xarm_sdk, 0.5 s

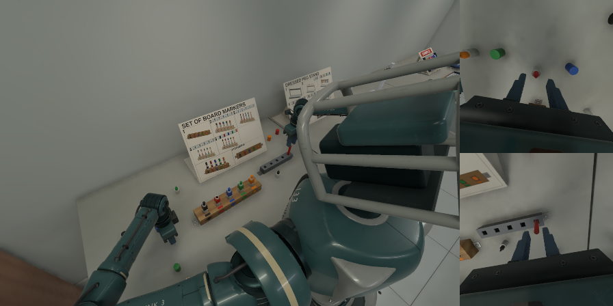R 462 -346 113, 1 0 -100, 2 -100 0, 26. L 367 343 72, -1 0 -100, 100 2 -1, 42. Base. Camera -17 331 811, 59 -38 -71, -54 -84 0
right.set_servo_cartesian([462.1, -346.0, 112.7, 180.0, -0.4, 1.2])
right.set_gripper_position(200)
left.set_servo_cartesian([367.5, 342.5, 71.5, -179.6, 0.0, 91.4])
left.set_gripper_position(327)
base.move(0.0, 0.0, 0.0)

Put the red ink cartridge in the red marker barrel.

right.set_servo_cartesian([461.4, -346.3, 96.0, 180.0, -0.4, 1.2])
right.set_gripper_position(63)
left.set_servo_cartesian([367.7, 342.5, 71.6, -179.6, 0.0, 91.4])
